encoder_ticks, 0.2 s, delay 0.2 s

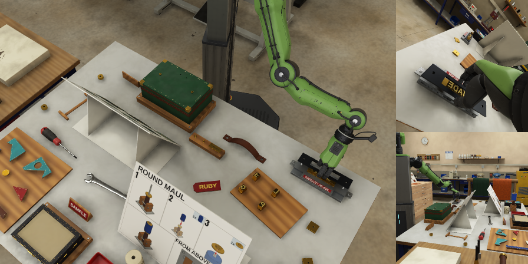R joints 21 41 58 -94 91, 399 -609 877, -10 2 -99, -40 -92 2, 37, tips 15 19 124, 24 71 125, 7 72 125, -10 43 56. Torso joints 794. Base. Camera 131 -1433 2150, -14 57 -81, 97 23 -1
2291,2519,2708,980,3085,37,15,19,124,24,71,125,7,72,125,-10,43,56,794,0,0,2048

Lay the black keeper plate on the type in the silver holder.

2293,2520,2705,981,3083,22,16,38,120,23,62,123,6,64,123,-10,43,56,794,0,0,2048
